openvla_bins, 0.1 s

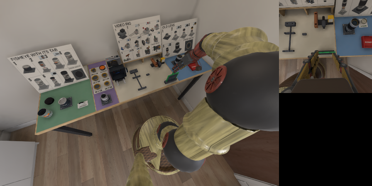R 296 -186 709, -13 18 97, 92 -33 19, 52. Base. Camera 714, 0 -49 -87

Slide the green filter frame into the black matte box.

127 130 136 128 128 128 101 128 128 128
